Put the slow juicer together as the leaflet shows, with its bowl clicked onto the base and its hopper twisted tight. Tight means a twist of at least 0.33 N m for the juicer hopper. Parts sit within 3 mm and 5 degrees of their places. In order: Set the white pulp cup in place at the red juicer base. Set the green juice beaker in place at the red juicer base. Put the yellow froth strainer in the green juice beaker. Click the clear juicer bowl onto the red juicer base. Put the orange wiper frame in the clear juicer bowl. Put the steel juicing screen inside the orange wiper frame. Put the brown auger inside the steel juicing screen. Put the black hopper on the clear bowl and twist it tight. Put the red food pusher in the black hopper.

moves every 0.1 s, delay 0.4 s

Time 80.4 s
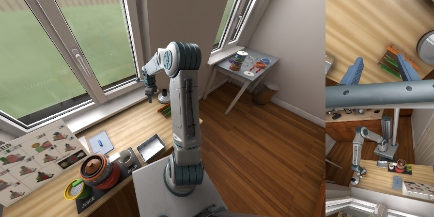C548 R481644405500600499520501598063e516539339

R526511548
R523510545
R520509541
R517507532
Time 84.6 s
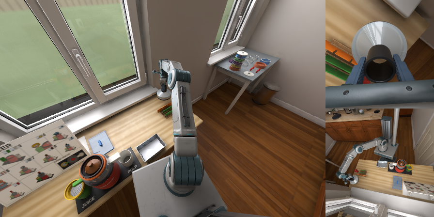C548 R502654449500600500520500598050e520575367

R477479454500498500500e499464468
R477481453e497467467
R475482452499499500500
R475482452499499500500
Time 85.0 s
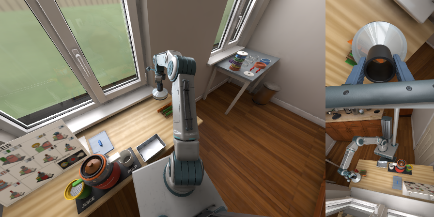C548 R493640432500600500518500598050e519555355

R476483452500498500500
R476483452
R476483452499499500500
R476484452499499500500
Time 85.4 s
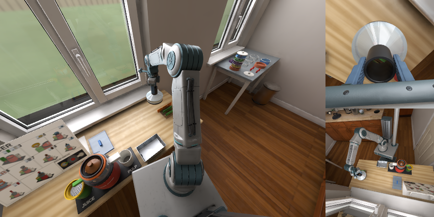C548 R483632412500600500516500599050e518540340

R475484453499498500500
R475483452
R475484452500499500500
R475484452500498500500
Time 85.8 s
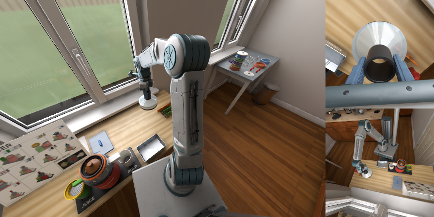C548 R472625391500600500514500599050e515529325

R476484452
R476485452
R475486452500499501500
R475486452500498501500
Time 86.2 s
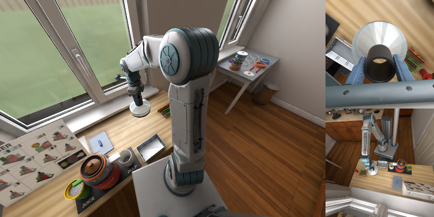C548 R462618370500600501512499599050e513523310

R476487451499498500500
R475487451
R475489451499499500500
R475490451500498500500
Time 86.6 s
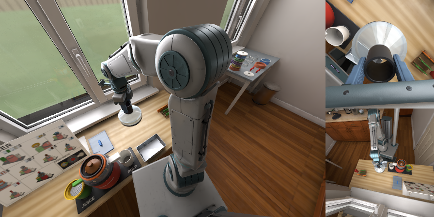C548 R451612349500600501510499600050e513519297

R475491451
R475493451500499501500
R475495451499499501500
R475498450499498500500
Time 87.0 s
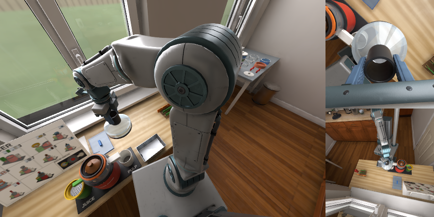C548 R441606328500600500508500600050e513518288

R475501451
R477504456500499500500
R481505463500499501500
R486505474
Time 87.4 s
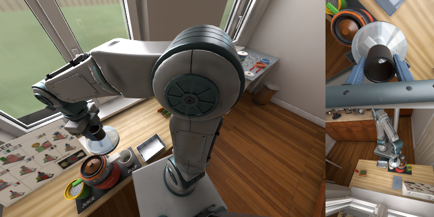C548 R430604306500600500506500600050e511518285

R492503483
R496502492
hold
hold
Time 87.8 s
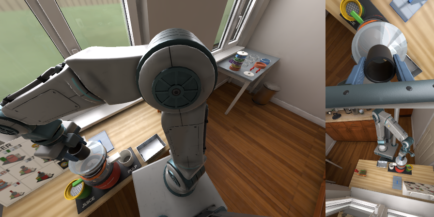C548 R421606289500600501504499600050e505519289

hold
R501506501
R501512501501500500500
R500516501
R500517500
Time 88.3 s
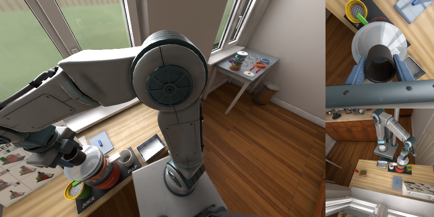C548 R419607286500600500504500600050e503520291

R500517500
R500516500
R500517500
R500516500
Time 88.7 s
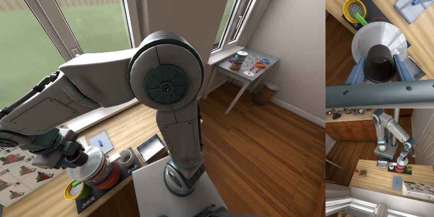C548 R419611286500600501504499600050e501521292

R500513500
R501510500
hold
hold
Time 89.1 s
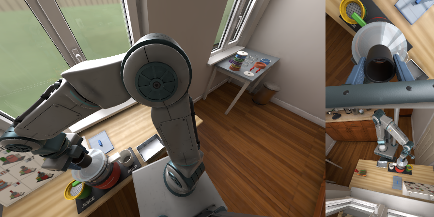C548 R419619286500600501504499600050e498522294

R502502500501513500500
R502502500501528500500
R502501500501540500500
R502501500501548500500
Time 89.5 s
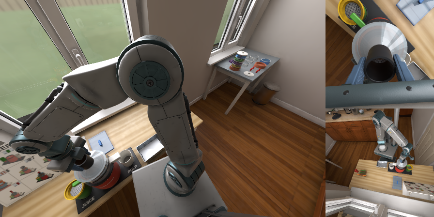C548 R419623286500600500504500600050e496523296

R502501500501551501500
R502500500500551501500
R502500500500547501500
R501500500500541501500
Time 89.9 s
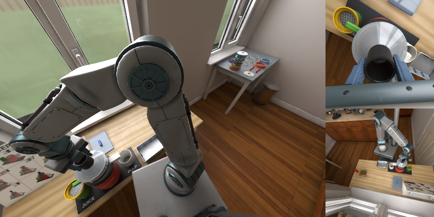C548 R419623286500600500539500592050e496522294

R501499500500533501500
R501499500500525501500
R501499499500518501500
R501499499501514501500
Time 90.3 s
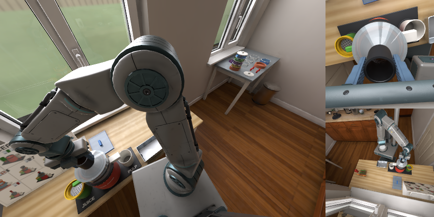C548 R419623286501600501590499543050e496522291

R501499499501510501500
R501499500500507501500
hold
R501498500500503501500
